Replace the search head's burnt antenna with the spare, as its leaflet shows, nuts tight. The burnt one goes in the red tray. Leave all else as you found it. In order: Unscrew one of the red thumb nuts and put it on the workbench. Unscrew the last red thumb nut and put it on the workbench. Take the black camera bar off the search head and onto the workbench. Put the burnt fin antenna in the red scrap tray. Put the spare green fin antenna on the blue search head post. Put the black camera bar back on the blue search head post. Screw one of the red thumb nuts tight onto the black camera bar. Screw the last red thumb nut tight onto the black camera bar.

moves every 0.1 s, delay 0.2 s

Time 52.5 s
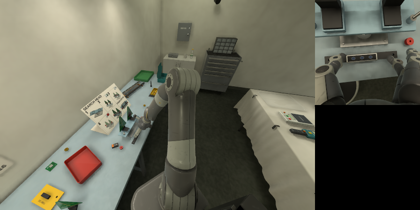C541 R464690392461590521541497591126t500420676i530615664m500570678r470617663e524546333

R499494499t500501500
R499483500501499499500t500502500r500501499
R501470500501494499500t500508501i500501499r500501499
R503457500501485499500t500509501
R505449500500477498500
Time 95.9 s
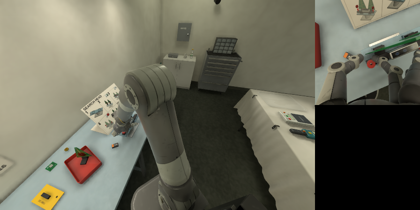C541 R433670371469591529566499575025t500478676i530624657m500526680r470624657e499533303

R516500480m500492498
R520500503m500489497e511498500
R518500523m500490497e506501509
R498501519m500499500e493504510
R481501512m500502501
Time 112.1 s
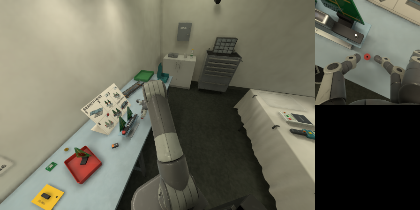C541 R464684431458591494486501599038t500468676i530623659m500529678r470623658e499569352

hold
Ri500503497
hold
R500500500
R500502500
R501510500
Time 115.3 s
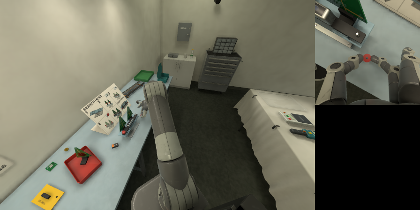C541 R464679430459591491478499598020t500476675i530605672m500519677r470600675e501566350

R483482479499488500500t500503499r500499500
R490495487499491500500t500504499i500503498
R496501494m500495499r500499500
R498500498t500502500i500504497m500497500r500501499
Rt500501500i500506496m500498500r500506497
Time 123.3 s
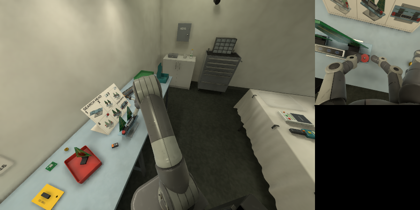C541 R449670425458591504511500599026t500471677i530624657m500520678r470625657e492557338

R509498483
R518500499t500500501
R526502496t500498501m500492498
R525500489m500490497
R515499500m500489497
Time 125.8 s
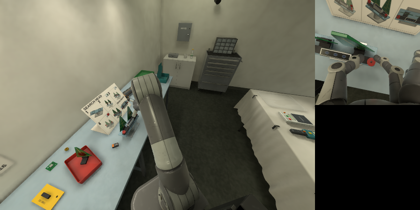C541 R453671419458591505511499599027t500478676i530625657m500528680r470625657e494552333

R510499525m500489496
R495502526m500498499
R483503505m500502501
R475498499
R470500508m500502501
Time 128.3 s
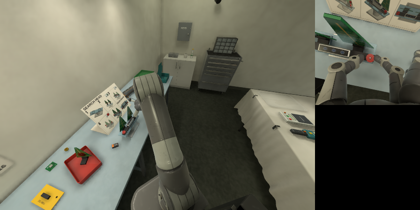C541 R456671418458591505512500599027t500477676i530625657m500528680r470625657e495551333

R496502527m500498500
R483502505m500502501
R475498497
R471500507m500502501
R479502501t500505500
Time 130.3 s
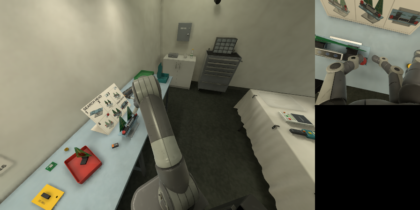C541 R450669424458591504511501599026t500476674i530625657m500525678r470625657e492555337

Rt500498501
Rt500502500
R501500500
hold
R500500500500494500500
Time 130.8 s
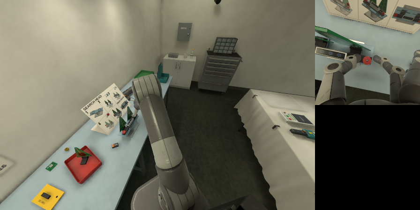C541 R450671422458591505512500599034t500470676i530625657m500527678r470625657e492554336

R503502501499476500500
R506503503498467500500t500506500m500495500
R506503503498479500500t500502500m500499500
Rt500506499i500497502m500491498r500497503
R499500498500500500500t500513496i500493506m500481494r500493506
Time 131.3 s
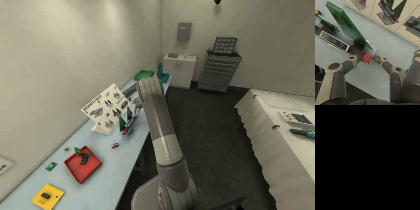C541 R452672422459591489477502597028t500473676i530625657m500524678r470625657e495561344

R500500500500506500500t500519493i500493506m500473489r500493506
R501500499500520500500i500492506m500475489r500492506
R500500497500533500500t500518493i500492506m500475489r500492506e489479476
R499501497501538500500t500517494i500492506r500492506
R500501497501539500500i500492505r500492505
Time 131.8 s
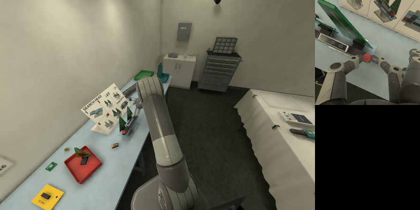C541 R452672422458591503512502599018t500478674i530613666m500519677r470613666e493557339

R499501498500540500500i500492505r500492505
R499500498500535500500i500492505r500492505
R500500499501520500500i500492505r500492505
hold
hold
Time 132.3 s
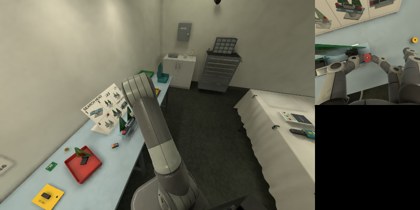C540 R452672421465590524561502579019t500478674i530602673m500520677r470603673e487549326

R500501501500500499500t500515495i500499500m500476489r500499500
R500501502500497499500t500507498m500489496r500501500
R500501503500483500500t500499500i500501499m500501500
R500501503500469500500t500498500m500502500r500501500
R501501504500463500500t500497500m500503500
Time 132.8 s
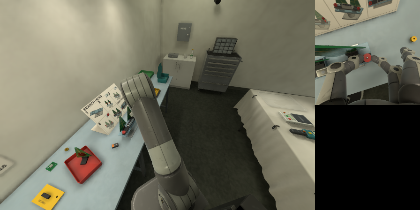C540 R452672422463591521552502586020t500477675i530599675m500521677r470601674e488550329

R501501503500461500500t500497500i500501500m500503500
R501501503500461500500
R500501503500464500500t500498501i500525483m500497501r500524482
R500501502499478500500t500498501m500498501
Rt500505499i500516488m500491497r500516488
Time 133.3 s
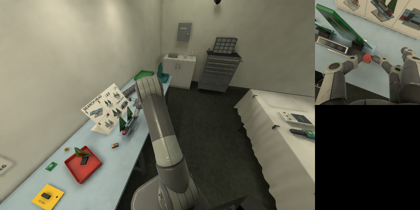C541 R452672422459591492483501599027t500473675i530606671m500523678r470606671e495560343

R500500499t500516495i500499500m500478490r500499500
R500500500500503500500t500525491i500492506m500466483r500493506
R501500499500517500500t500524490i500492506m500464481r500492506e495489487
R501500498501531500500i500492506r500492506
R499500497501538501500t500524490i500492505m500464481r500492506
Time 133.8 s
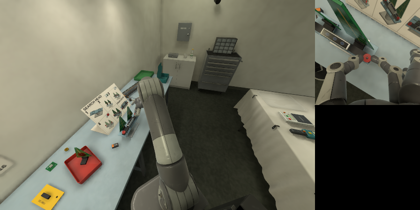C541 R452672422459591493488502599019t500477674i530615664m500519677r470616664e494560342

R496500497501539501500i500492505m500467482r500492505
R495500497501540500500i500492505m500467483
R494500499500537500500i500492505
R494500501500523500500i500492505r500495503
R494501503501509500500i500493504r500494503
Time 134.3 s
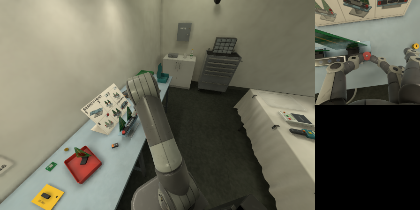C540 R453671421464591522556502583016t500478674i530603672m500517676r470605671e488549328

hold
R494500505
Rt500517493i500499500m500476488r500498501
Rt500506498i500501500m500491497r500501500
Rt500499500m500501500
Rt500498500m500502500
Rt500498500m500503500
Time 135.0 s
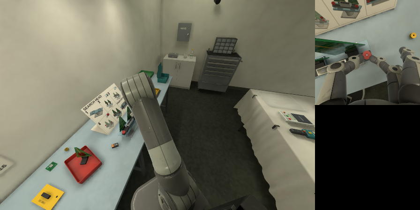C540 R453671421466591525562502578015t500477674i530598676m500515676r470600674e486548326

Rt500497500m500503500
Rt500494501i500511493m500508501r500512493
Rt500492501i500518489m500510501r500514491
Rt500492501m500508501r500512492
Rt500492501i500512491m500503501r500506496
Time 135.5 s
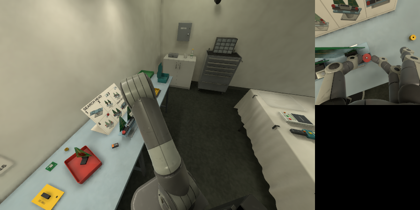C541 R452671421466591525562502578028t500472675i530604672m500523677r470607671e486549326

Rr500514488
Rt500495501i500505496r500511491
R500499500t500499501i500505495r500508493
R500491500t500504500
R503482499500499500500t500499500i500505496m500506500
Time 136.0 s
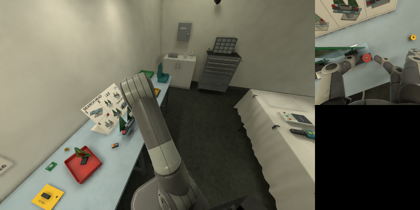C541 R452672421466591525562502578041t500464676i530617663m500529678r470623658e486549326

R512475496500497499500r500503497
R522472494499496499500i500505496
R530469491499494499500t500491500i500505496m500511500
R536466489499492498500t500497500i500504496m500504500
R538465489499492497500t500490500m500510500
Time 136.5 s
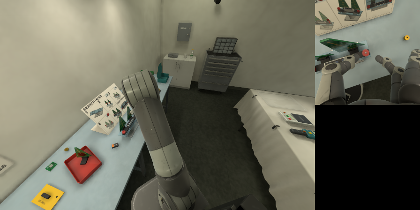C541 R459660419466591523558501581048t500463676i530621660m500534678r470622659e493542319

R536467490499493498500t500496500i500504497m500503500
R528475492498494498500t500489500i500503497m500511500
R519483495498496498500t500487500m500513500
R509492498499498499500t500488500
R503498499
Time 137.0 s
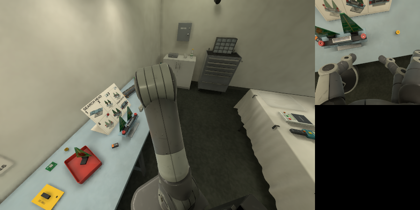C541 R478642414467593518547500588076t500450676i530624657m500549678r470623659e503536312

hold
hold
hold
hold
hold
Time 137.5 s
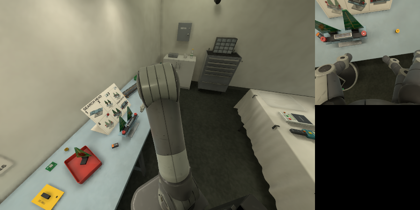C541 R479642414467593517547500588089t500443676i530624657m500555678r470623659e503535312

hold
hold
hold
hold
hold
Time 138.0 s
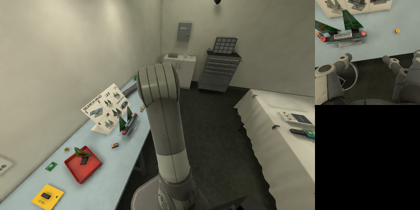C541 R479642414467593517547500588089t500443676i530624657m500555678r470623659e503535312

done
